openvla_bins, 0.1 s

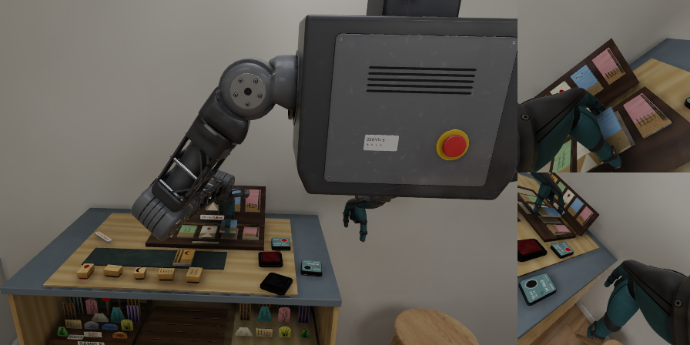R 296 179 1123, -2 95 32, -30 -31 90, 53, tips 15 0 124, 15 93 125, 6 44 74, -10 40 66. L -107 180 1274, -2 94 33, -2 33 -94, 82, tips 15 2 126, 24 -97 127, 6 -94 125, -10 -43 55. Base. Camera 652, 2 -95 -33

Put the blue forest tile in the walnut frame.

128 128 128 128 128 128 142 128 128 128 128 128 128 128 128 128 128 128 128 129 131 130 128 128 128 180 128 128 128 128 128 128 128 128 128 128 128 128 128 128 128
